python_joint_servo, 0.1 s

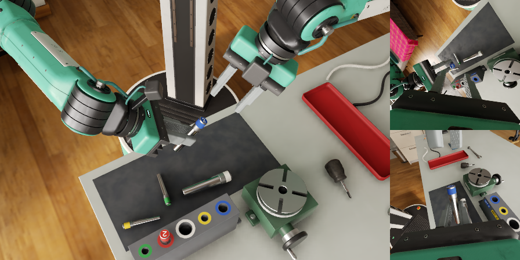R joints 77 -7 -78 58 -62 71 -72, 552 274 164, -44 63 -64, 79 61 5, 16. L joints 118 79 -106 118 110 -71 38, 509 340 261, 23 -42 -88, 5 91 -42, 42. Torso joints 649. Camera 937 444 785, -53 -21 -82, -37 93 0
right.servo_j([1.352, -0.124, -1.363, 1.015, -1.084, 1.247, -1.251])
right.gripper.move(0.016)
left.servo_j([2.052, 1.378, -1.853, 2.058, 1.928, -1.233, 0.659])
left.gripper.move(0.042)
torso.move(0.649)

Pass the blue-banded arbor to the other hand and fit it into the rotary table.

right.servo_j([1.307, -0.105, -1.331, 1.077, -1.059, 1.154, -1.161])
right.gripper.move(0.000)
left.servo_j([2.050, 1.376, -1.854, 2.057, 1.927, -1.230, 0.658])
